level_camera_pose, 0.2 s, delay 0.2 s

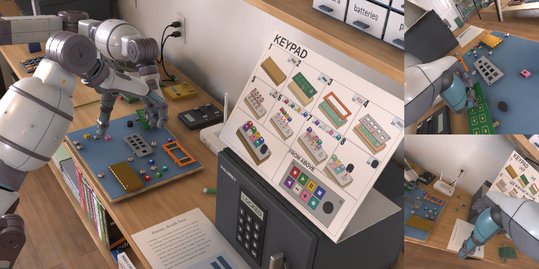R -163 678 1009, 0 100 0, 92 0 40, 119, tips 21 -14 152, 30 130 154, 6 130 155. L -158 962 1438, 0 100 0, -42 0 91, 0, tips 24 -41 134, 28 -68 136, 8 -54 82. Camera 1018, 1 57 82, 100 -1 0
R459669502500600500592500540119t500500500i500500500m500500500 L461740610500600500458500591000t500500500i500500500m500500500

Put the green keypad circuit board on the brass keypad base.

L457736601499600500502500600000t501490496i501510495m500499497
